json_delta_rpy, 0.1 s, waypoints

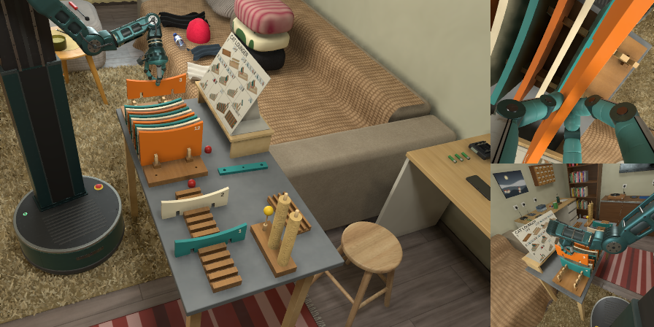R 162 439 1002, 1 -2 -100, -97 23 -1, 5, tips 0 -19 153, 6 4 148, -6 3 151. Base. Camera 1639 -324 2014, -55 51 -66, 60 80 11

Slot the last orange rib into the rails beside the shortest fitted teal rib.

{"arm": {"position": {"x": -38.6, "y": -6.7, "z": -49.9}, "rotation": {"roll": 1.2, "pitch": -0.3, "yaw": -0.4}, "grip": 0.06, "thumb": {"thumb_x": 0.0, "thumb_y": 25.1, "thumb_z": -14.0}, "index": {"index_x": -16.8, "index_y": -9.9, "index_z": -12.1}, "middle": {"middle_x": 22.9, "middle_y": -13.9, "middle_z": -19.0}}}
